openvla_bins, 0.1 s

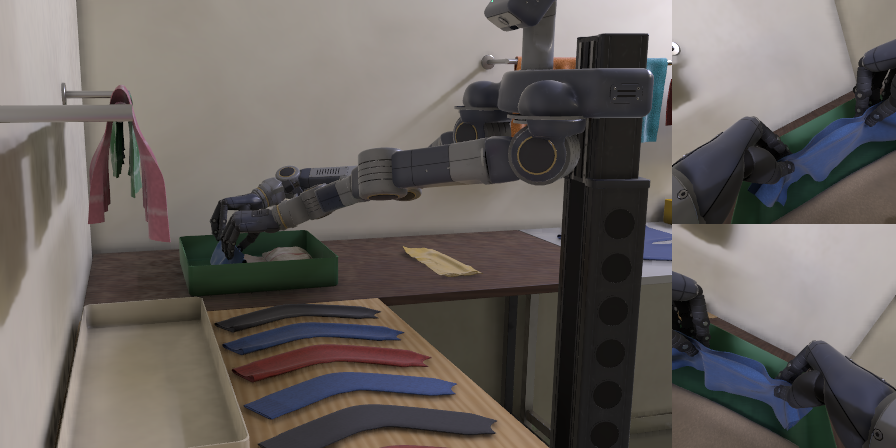R -285 30 1869, -35 91 -22, -84 -41 -34, 0, tips 14 38 125, 21 51 126, 5 51 126, -12 47 121, -28 49 110. L -242 61 1727, -50 80 32, 86 43 27, 0, tips 15 -38 126, 20 -53 126, 4 -49 127, -13 -47 122, -27 -49 109. Base. Camera 468, 0 -98 -19

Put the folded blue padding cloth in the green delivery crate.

133 130 130 127 129 128 0 128 128 128 128 128 128 128 128 128 128 128 128 128 128 128 132 130 130 129 127 128 0 128 128 128 128 128 128 128 128 128 128 128 128 128 128 128 128 128 128
